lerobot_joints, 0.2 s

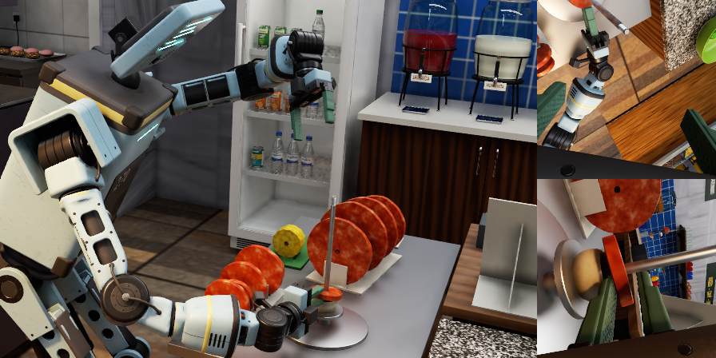R joints 52 26 -32 67 131 -48 -10, 609 -129 105, 44 90 -1, 0 1 100, 22. L joints 129 14 -70 73 -78 81 -75, 565 -40 489, 18 -54 -82, 60 -60 53, 110. Torso joints 423. Base. Camera 641 -1656 869, -10 95 -30, 99 12 5
{"right_j1.pos": 52.3, "right_j2.pos": 25.6, "right_j3.pos": -31.8, "right_j4.pos": 67.0, "right_j5.pos": 131.4, "right_j6.pos": -48.4, "right_j7.pos": -10.3, "right_grip.pos": 20, "left_j1.pos": 128.7, "left_j2.pos": 14.0, "left_j3.pos": -70.4, "left_j4.pos": 73.4, "left_j5.pos": -78.1, "left_j6.pos": 80.8, "left_j7.pos": -74.9, "left_grip.pos": 100, "t1.pos": 422.8, "forward.pos": 0.0, "left.pos": 0.0, "turn_left.pos": 0.0}

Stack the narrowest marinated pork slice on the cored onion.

{"right_j1.pos": 51.8, "right_j2.pos": 30.8, "right_j3.pos": -33.7, "right_j4.pos": 71.7, "right_j5.pos": 129.4, "right_j6.pos": -47.8, "right_j7.pos": -4.7, "right_grip.pos": 26, "left_j1.pos": 128.7, "left_j2.pos": 14.1, "left_j3.pos": -70.4, "left_j4.pos": 73.4, "left_j5.pos": -78.1, "left_j6.pos": 80.8, "left_j7.pos": -75.0, "left_grip.pos": 100, "t1.pos": 422.8, "forward.pos": 0.0, "left.pos": -0.1, "turn_left.pos": 0.0}
